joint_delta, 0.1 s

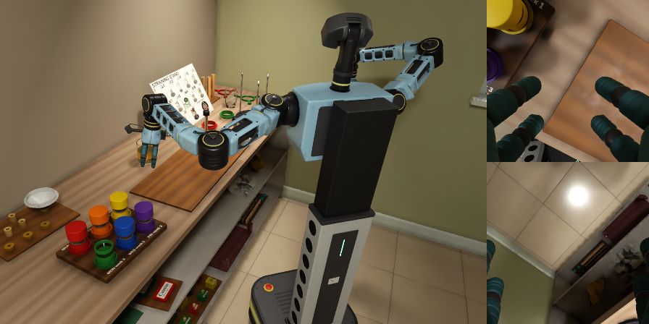R joints -23 127 28 121 120 -74 -47, 394 -263 284, 0 0 -100, 0 100 0, 112, tips 19 -66 131, 19 66 131, -19 66 131, -19 -66 131. L joints 108 128 -97 107 -107 95 -33, 205 640 206, 2 15 -99, 98 -18 -1, 42, tips 19 29 131, 19 -29 131, -19 -29 131, -19 28 131. Torso joints 738. Base. Camera -1014 711 927, 81 -29 -51, -30 -95 6

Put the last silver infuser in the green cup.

R499500500500499501500500 L513458463597512515642501t500500500i500500500m500500500r500500500 B500500500
